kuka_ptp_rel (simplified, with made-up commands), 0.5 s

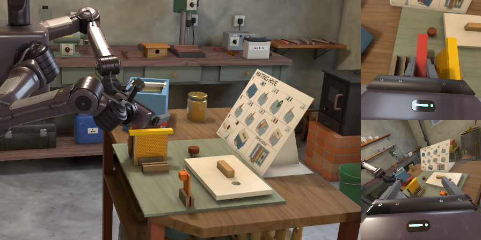R joints 116 134 -91 103 -65 59 -114, 323 -508 371, 76 63 -15, 56 -76 -34, 110. L joints 105 10 -118 108 -59 -36 -3, 515 -21 145, 66 -11 -75, -15 -99 0, 27. Torso joints 815. Base. Camera -218 -1780 792, 43 85 -31, 90 -43 5

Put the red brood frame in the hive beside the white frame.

L: PTP_REL {A1 8.89, A2 2.78, A3 7.23, A4 3.90, A5 -7.64, A6 9.25, A7 2.57}
L: GRIP(0.0)
